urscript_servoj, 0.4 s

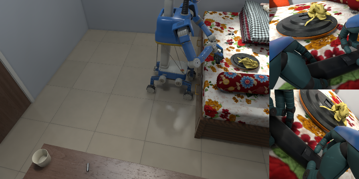R joints 25 26 -53 111 2 -83 61, 486 -27 17, 2 0 -100, 100 5 2, 12, tips 17 28 106, 18 65 107, 6 44 65. L joints 21 49 -55 112 16 -37 89, 489 63 15, 2 -60 -80, -100 -4 0, 27, tips 15 -17 124, 15 -74 126, 6 -45 63. Torso joints 373. Base. Camera 191 -1914 1429, -25 64 -73, 95 30 -6
servoj([0.4382, 0.4486, -0.9319, 1.9326, 0.0395, -1.4530, 1.0728]) # right
rq_move(224) # right
set_thumb([0.017, 0.028, 0.106]) # right
set_index([0.018, 0.065, 0.107]) # right
set_middle([0.006, 0.044, 0.065]) # right
servoj([0.3674, 0.8577, -0.9655, 1.9548, 0.2833, -0.6402, 1.5544]) # left
rq_move(182) # left
set_thumb([0.015, -0.017, 0.124]) # left
set_index([0.015, -0.074, 0.126]) # left
set_middle([0.006, -0.045, 0.063]) # left
set_torso([0.373])
set_base([0.000, 0.000, 0.0000])

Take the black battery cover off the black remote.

servoj([0.4486, 0.4498, -0.9156, 1.9655, 0.0559, -1.4909, 1.0610]) # right
rq_move(241) # right
set_thumb([0.018, 0.032, 0.105]) # right
set_index([0.018, 0.061, 0.107]) # right
set_middle([0.006, 0.045, 0.064]) # right
servoj([0.3674, 0.8580, -0.9657, 1.9547, 0.2837, -0.6393, 1.5542]) # left
rq_move(222) # left
set_thumb([0.016, -0.030, 0.122]) # left
set_index([0.016, -0.061, 0.124]) # left
